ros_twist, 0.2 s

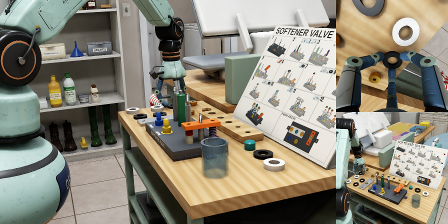R 417 384 14, 0 0 -100, -12 99 0, 38, tips 0 -27 146, 24 14 146, -23 13 146. Base. Camera 174 -890 340, 16 95 -26, 98 -19 -5

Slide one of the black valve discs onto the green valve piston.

twist: {linear: {x: 0.000, y: -0.001, z: 0.004}, angular: {x: 0.00, y: 0.00, z: 0.00}}
gripper: {position: 0.022}
thumb: {thumb_x: 0.000, thumb_y: 0.021, thumb_z: -0.010}
index: {index_x: -0.026, index_y: -0.011, index_z: -0.009}
middle: {middle_x: 0.021, middle_y: -0.016, middle_z: -0.009}
cmd_vel: {linear: {x: 0.000, y: 0.000}, angular: {z: 0.00}}
